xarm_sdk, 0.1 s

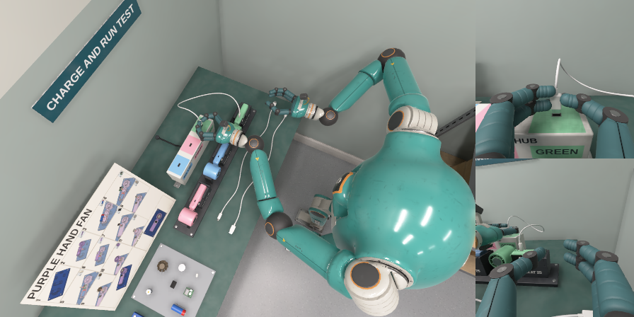R 499 -283 131, 100 7 0, 7 -100 0, 27, tips 0 -23 145, 12 22 146, -12 21 146. L 716 -73 131, 100 -2 -5, -2 -100 -6, 8, tips 0 16 129, 12 -7 130, -12 -11 131. Base. Camera 394 303 1012, 13 -32 -94, -92 -40 1
right.set_servo_cartesian([498.9, -283.4, 130.9, -15.0, -89.7, -161.1])
right.set_gripper_position(184)
right.move_thumb(0.0, -22.9, 145.4)
right.move_index(11.5, 21.6, 146.4)
right.move_middle(-11.5, 21.5, 146.4)
left.set_servo_cartesian([715.8, -72.7, 130.5, -125.0, -85.5, -56.2])
left.set_gripper_position(53)
left.move_thumb(0.0, 15.9, 129.1)
left.move_index(11.5, -6.8, 130.0)
left.move_middle(-11.5, -11.3, 130.7)
base.move(0.0, 0.0, 0.0)

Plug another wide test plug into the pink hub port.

right.set_servo_cartesian([498.7, -283.5, 130.9, -13.7, -89.7, -162.4])
right.move_thumb(0.0, -23.0, 144.9)
right.move_index(11.5, 21.5, 146.4)
right.move_middle(-11.5, 21.4, 146.5)
left.set_servo_cartesian([716.2, -73.7, 127.1, -124.9, -85.5, -56.4])
left.set_gripper_position(0)
left.move_thumb(0.0, 6.6, 124.2)
left.move_index(11.5, -0.3, 126.4)
left.move_middle(-11.5, -2.2, 126.2)
